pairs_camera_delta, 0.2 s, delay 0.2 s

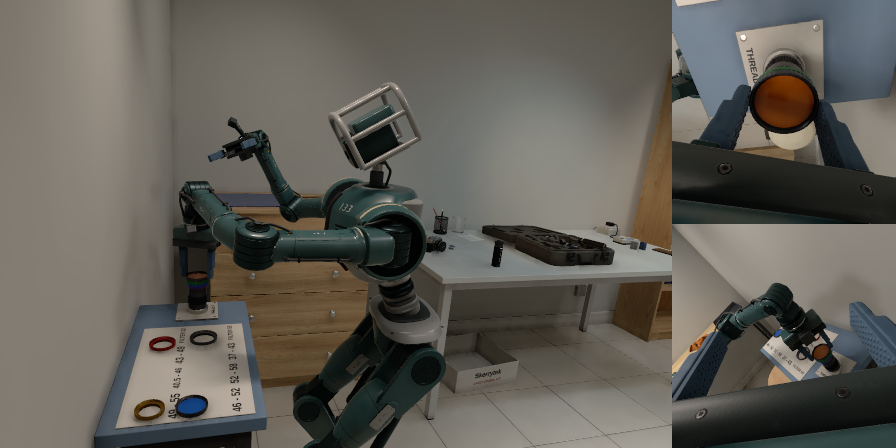R -327 -218 1359, -26 34 -90, -90 25 35, 110. L -360 126 1166, -7 97 23, -99 -9 7, 58. Base. Camera 524, 7 -97 -23

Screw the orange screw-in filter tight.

R: position x=+0 y=+0 z=+0 | L: position x=+0 y=+0 z=-1 rotation rx=-3.7 ry=+50.3 rz=+11.6 grip=-3 | base forward=+0 left=+0 turn_left=+0.0
